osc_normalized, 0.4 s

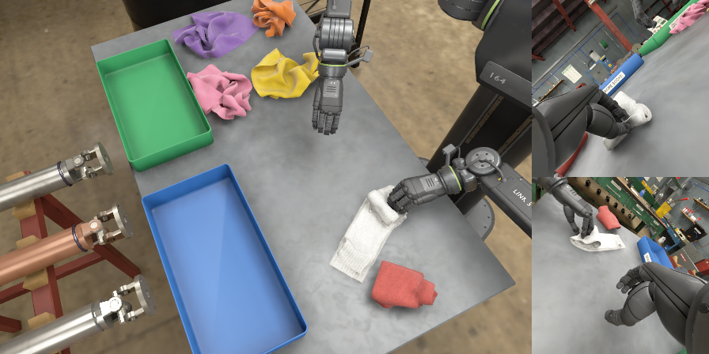R 358 -300 922, 0 0 -100, 79 62 0, 40, tips 13 13 104, 17 66 105, 4 66 106, -10 66 102, -23 68 92. L 380 -74 840, 38 -25 -89, -75 49 -46, 3, tips 13 -28 106, 19 -43 106, 3 -45 106, -11 -41 103, -23 -40 92. Base. Camera 853 2 1679, -32 -36 -88, -70 71 -3

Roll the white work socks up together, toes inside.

[0.000, 0.000, 0.000, 0.000, 0.000, 0.000, 0.01, 0.000, 0.000, 0.000, 0.000, 0.000, 0.000, 0.000, 0.000, 0.000, 0.000, 0.000, 0.000, 0.000, 0.000, 0.000, 0.019, -0.015, 0.084, 0.109, 0.177, 0.070, 1.00, 0.000, 0.000, 0.000, 0.000, 0.000, 0.000, 0.000, 0.000, 0.000, 0.000, 0.000, 0.000, 0.000, 0.000, 0.000, 0.000, 0.000, 0.000]
